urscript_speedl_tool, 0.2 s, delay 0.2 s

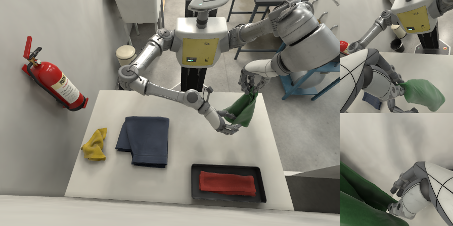R 275 668 316, 92 38 6, 7 0 -100, 23, tips 15 31 134, 25 69 136, 6 71 135, -11 70 132. L 283 482 367, 11 98 -14, 65 -18 -73, 0, tips 16 -38 135, 25 -54 136, 7 -54 137, -12 -51 131. Base. Camera 919, -4 87 49, 100 4 0

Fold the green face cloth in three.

speedl(in_tool([0.000, -0.009, 0.000, 0.00, 0.00, 0.00]), a=5) # right
rq_move(235) # right
set_thumb([0.002, 0.012, 0.000]) # right
set_index([0.000, -0.019, 0.000]) # right
set_middle([0.000, -0.016, 0.000]) # right
set_ring([0.000, -0.020, 0.000]) # right
speedl(in_tool([0.000, 0.000, 0.000, 0.00, 0.00, 0.00]), a=5) # left
rq_move(255) # left
set_thumb([0.000, 0.000, 0.000]) # left
set_index([0.000, 0.000, 0.000]) # left
set_middle([0.000, 0.000, 0.000]) # left
set_ring([0.000, 0.000, 0.000]) # left
set_base([0.000, 0.000, 0.00])
